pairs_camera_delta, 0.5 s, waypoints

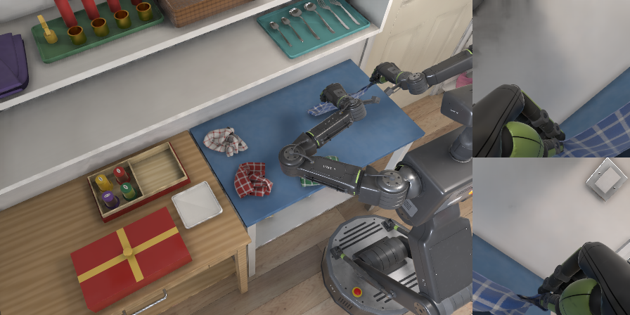R 576 -323 1625, -15 19 97, -43 -90 10, 0, tips 15 43 125, 22 52 126, 3 48 126, -12 47 122, -28 49 109. L 387 -239 1581, -8 16 98, 30 94 -13, 0, tips 14 -40 125, 22 -48 125, 4 -46 126, -12 -47 122, -27 -49 109. Base. Camera 2206, -4 -54 -84

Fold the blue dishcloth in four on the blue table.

R: position x=+23 y=+57 z=+10 rotation rx=-3.2 ry=+1.6 rz=-0.9 thumb thumb_x=+2 thumb_y=+15 thumb_z=-6 index index_x=-2 index_y=-10 index_z=-4 middle middle_x=+1 middle_y=-5 middle_z=-2 ring ring_x=+0 ring_y=+1 ring_z=+0 little little_x=+0 little_y=+1 little_z=+0 | L: position x=+22 y=+57 z=+9 rotation rx=-3.4 ry=+0.8 rz=-0.4 thumb thumb_x=+2 thumb_y=-18 thumb_z=-6 index index_x=-2 index_y=+8 index_z=-3 middle middle_x=+0 middle_y=+4 middle_z=-2 little little_x=+0 little_y=+0 little_z=+0 | base forward=+0 left=+0 turn_left=+0.0
